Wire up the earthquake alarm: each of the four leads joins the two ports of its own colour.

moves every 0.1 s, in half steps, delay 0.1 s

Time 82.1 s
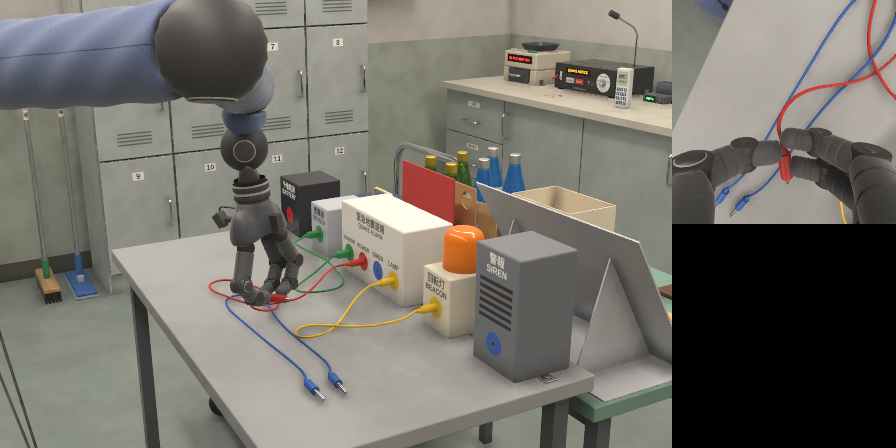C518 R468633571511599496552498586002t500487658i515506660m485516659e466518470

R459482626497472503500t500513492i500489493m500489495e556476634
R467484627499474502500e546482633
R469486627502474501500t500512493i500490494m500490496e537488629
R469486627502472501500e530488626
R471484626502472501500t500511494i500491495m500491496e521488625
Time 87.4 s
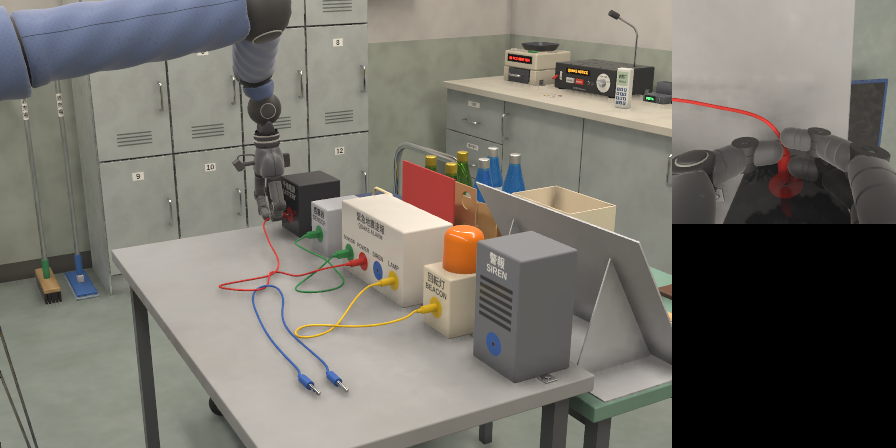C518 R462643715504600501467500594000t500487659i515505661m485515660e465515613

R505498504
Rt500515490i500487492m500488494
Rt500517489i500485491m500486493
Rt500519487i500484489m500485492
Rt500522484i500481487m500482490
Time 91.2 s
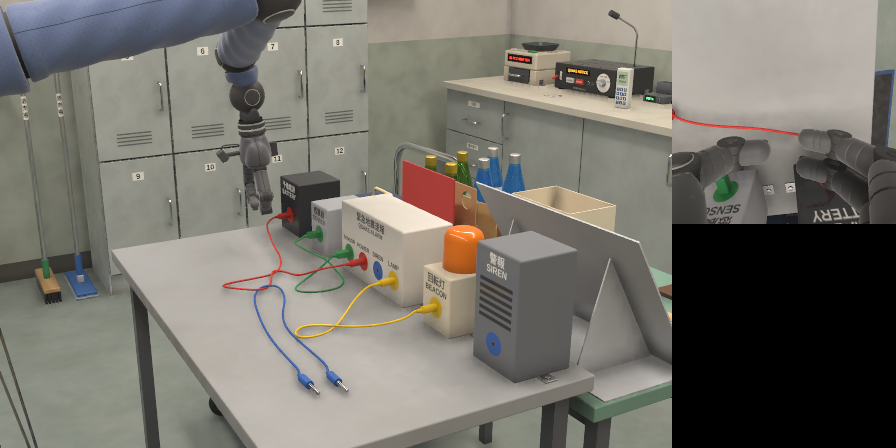C518 R459632693509600502478500598026t500475658i515523660m485524660e472505596

R529498374495532502500e526476407
R529496374493532501500e518464410
R529494374493532501500e519478404
R531498374494532504500e521500399
R531500374495532502500e519504392
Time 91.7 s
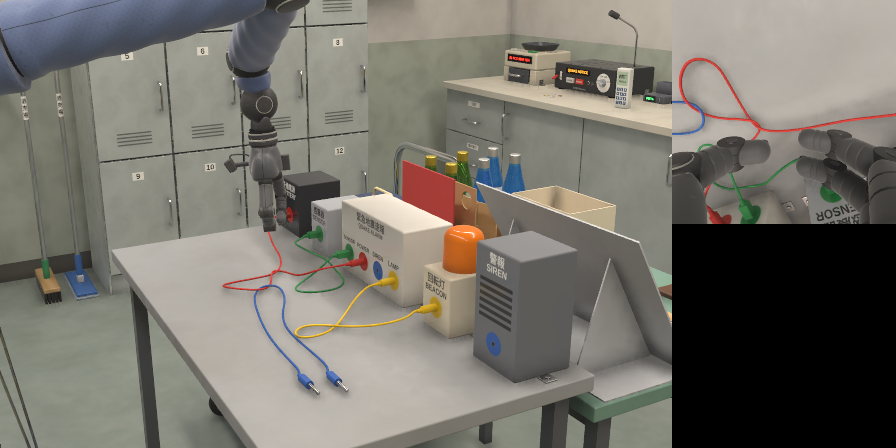C518 R466632660507600496506504600026t500475658i515523660m485524660e479500571

R531498374495532502500e513502391
R529498374493532501500e509504390
R530496376493532501500e506506388
R529496378493532501500e501506389
R530496376495532502500e495508388
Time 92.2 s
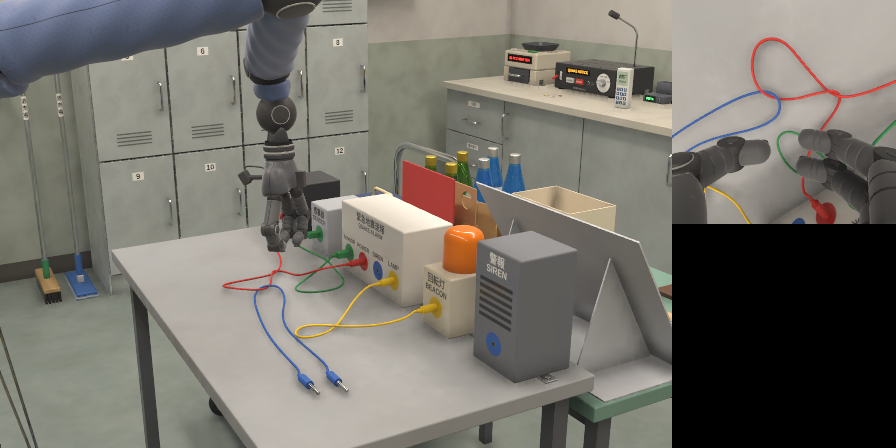C518 R475632627503600491535508594026t500475658i515523660m485524660e482500541

R530496376495532502500e491508389
R528496376493532501500e487508387
R528498376493532501500e482510394
R530498376494532500500e477512390
R530496376496530500500e471512389
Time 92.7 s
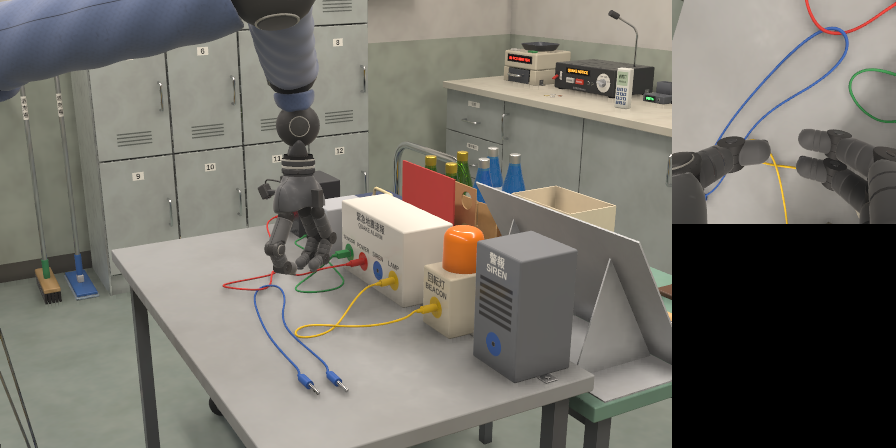C518 R483632594498599487560512579026t500475658i515523660m485524660e479501511

R528496376495532502500e467516392
R530496376495532502500e465518400
R530496376494532500500e461518403
R529498378494530500500e460520406
R528502382494528500500e460524415
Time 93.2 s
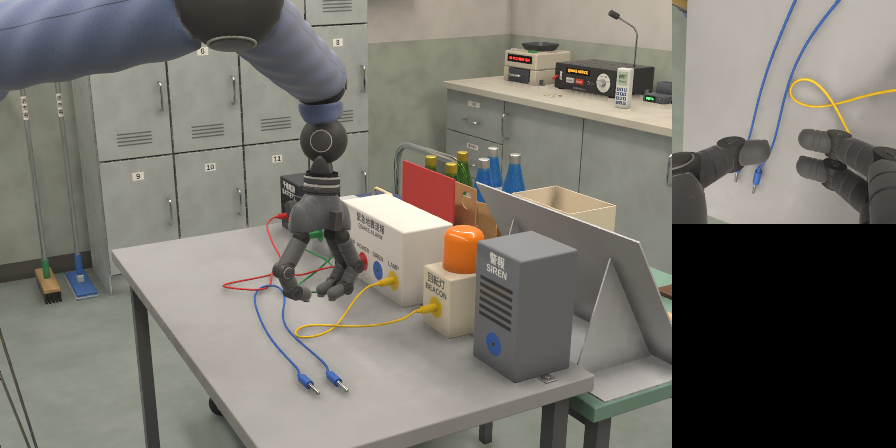C518 R491632561493599484580515558026t500475658i515523660m485524660e470505482

R524520396496524500500e466526433
R520538413496516500500
R513546441496508500500
R508544464498502499500
R504526484
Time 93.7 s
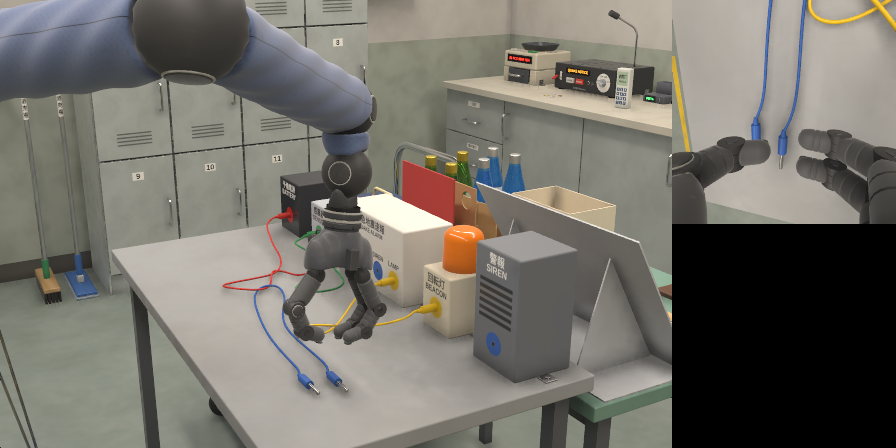C518 R497640538489598483588518545026t500475658i515523660m485524660e462511465

hold
hold
R497496503
hold
hold
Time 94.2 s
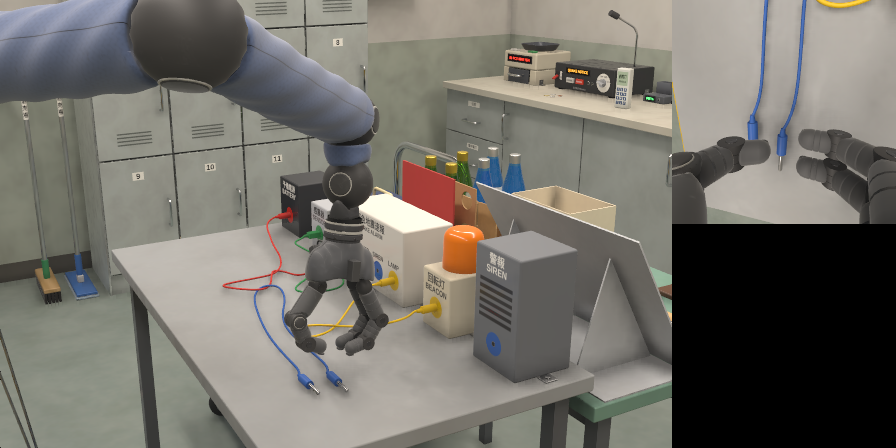C518 R497642537489598483588517545026t500475658i515523660m485524660e461513464

hold
R497496503
hold
hold
hold
R494512498
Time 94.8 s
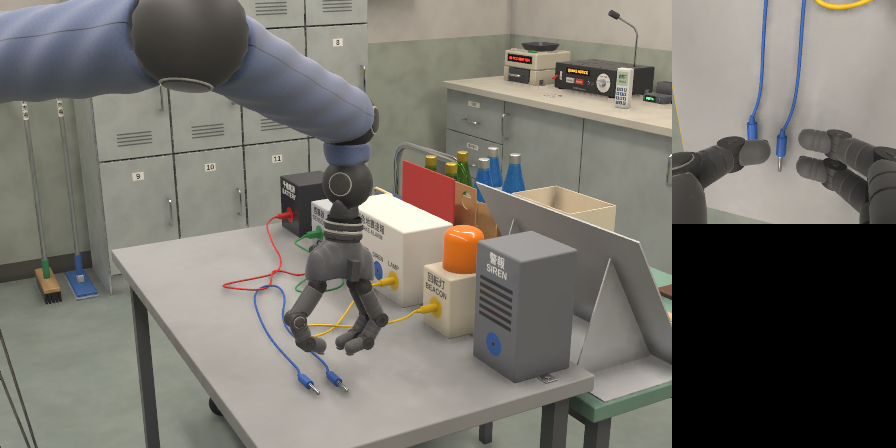C518 R497642537490598483588517545026t500475658i515523660m485524660e462513464

R493528495
R493532495e505514504
R493528497e506512507
R493524497e504508506
R495520496e502514501
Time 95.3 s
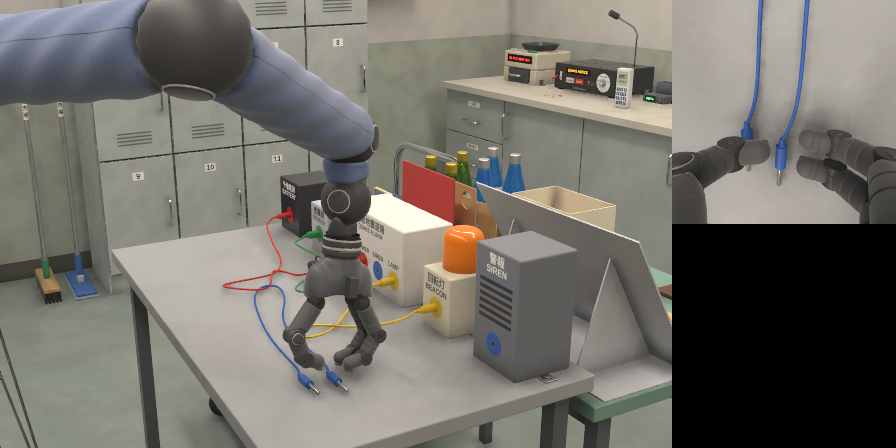C518 R496650536489598483587518545026t500475658i515523660m485524660e463515465

R496510499e500510500
Re500504500
hold
hold
R498500499t500505500i500497501m500496500
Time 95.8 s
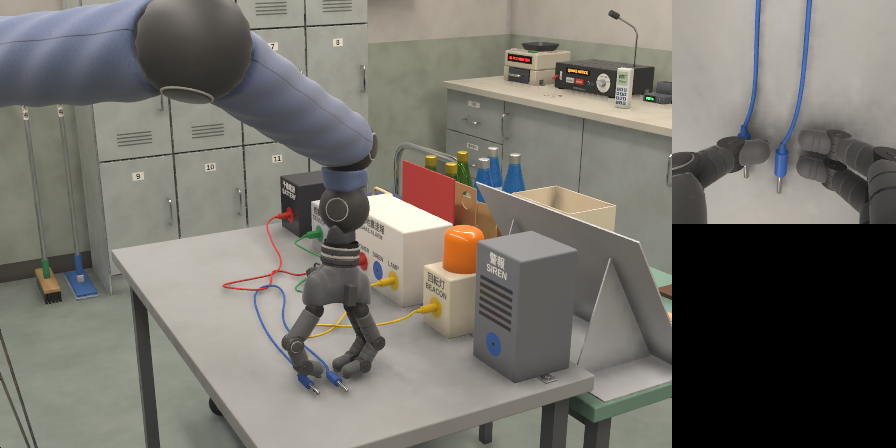C518 R496652536490598483588517545025t500475658i515522659m485524660e462516465

hold
Rt500505500i500496501m500495500
Rt500503500i500497501m500495500
Rt500503500i500496501m500495500
Rt500503500i500496501m500495500
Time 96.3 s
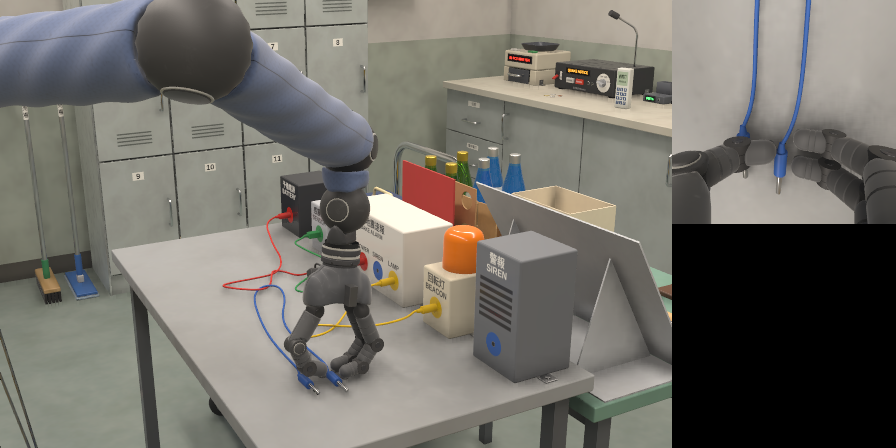C518 R496652536490598484588517545014t500481658i515518659m485518660e462516465

Rt500503500i500496501m500495500
Rt500503500i500496501m500495500
Rt500504500i500496501m500495500
Rt500499500i500496501m500501500
Ri500495500
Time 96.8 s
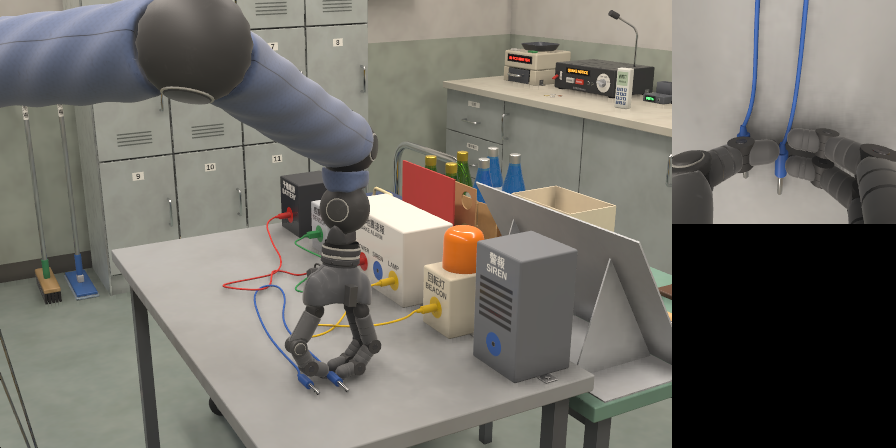C518 R496652536490598483588517545006t500484660i515512660m485512660e462516465

Ri500495500
Ri500495500
Ri500495500
R497498501i500495500
Rt500510495i500495497m500493497
